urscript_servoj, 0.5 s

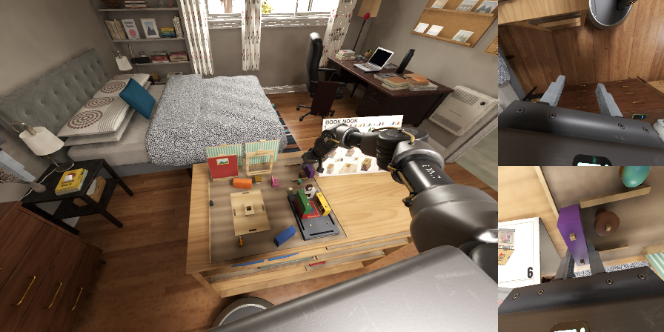R joints 74 43 -104 53 -43 -1 107, 665 -493 50, 35 -2 -94, 6 100 0, 25. L joints 152 45 -131 118 -79 38 -144, 421 360 462, 0 0 -100, -90 44 0, 59. Torso joints 913. Base. Head -15 47. Camera 128 -21 719, 66 -18 -73, -26 -96 0
servoj([1.2958, 0.7510, -1.8175, 0.9311, -0.7571, -0.0142, 1.8699]) # right
rq_move(197) # right
servoj([2.6452, 0.7898, -2.2869, 2.0609, -1.3744, 0.6715, -2.5216]) # left
rq_move(118) # left
set_torso([0.913])
set_base([0.000, 0.000, 0.0000])
set_head([-0.2661, 0.8122])

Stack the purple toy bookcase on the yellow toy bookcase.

servoj([1.4866, 0.9399, -1.9652, 1.2273, -0.7689, 0.1743, 1.3901]) # right
rq_move(255) # right
servoj([2.6439, 0.7901, -2.2878, 2.0594, -1.3742, 0.6705, -2.5233]) # left
